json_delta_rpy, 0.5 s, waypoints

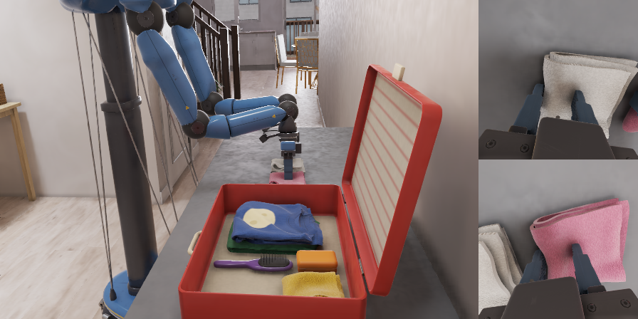R 505 -115 23, 1 -19 -98, 1 -98 19, 40. L 500 45 19, 1 -19 -98, 0 -98 19, 43. Base. Camera 515 -1541 574, -12 94 -32, 99 11 -4

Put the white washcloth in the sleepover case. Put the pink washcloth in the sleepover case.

{"right": {"position": {"x": -0.1, "y": -12.9, "z": -2.0}, "rotation": {"roll": 0.1, "pitch": 0.2, "yaw": 0.0}, "grip": 0.24}, "left": {"position": {"x": -0.6, "y": -12.2, "z": -2.7}, "rotation": {"roll": 0.0, "pitch": 0.3, "yaw": 0.0}, "grip": 0.28}, "base": {"forward": 0.0, "left": -0.2, "turn_left": 0.0}}
